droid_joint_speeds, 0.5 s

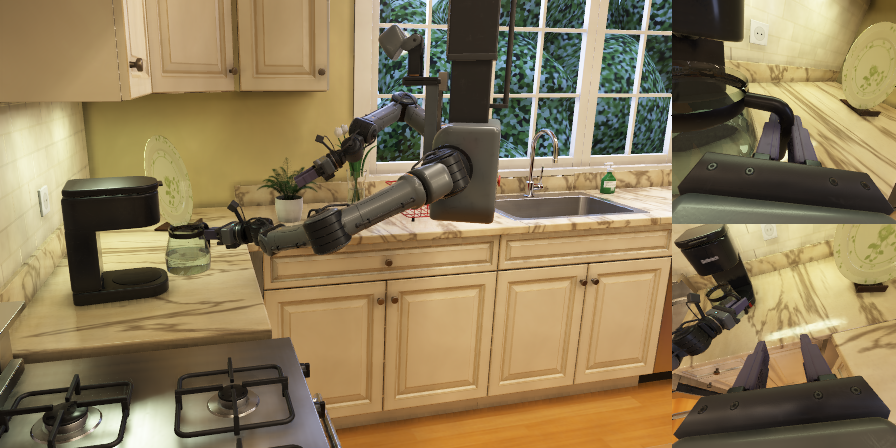R joints 123 44 -117 129 -38 -33 -40, 547 -79 259, 78 38 -49, 43 -90 0, 45. L joints 65 41 -88 86 20 -36 -105, 757 196 132, 99 -11 -13, -11 -99 3, 16. Torso joints 436. Base. Camera -80 1653 589, 27 -93 -25, -96 -28 0

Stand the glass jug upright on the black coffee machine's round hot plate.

[0.00, 0.00, 0.00, 0.00, 0.00, 0.00, 0.00, 0.53, 0.04, -0.10, 0.07, -0.42, -0.16, 0.34, 0.13, 1.00, 0.000, 0.000, 0.000, 0.000]
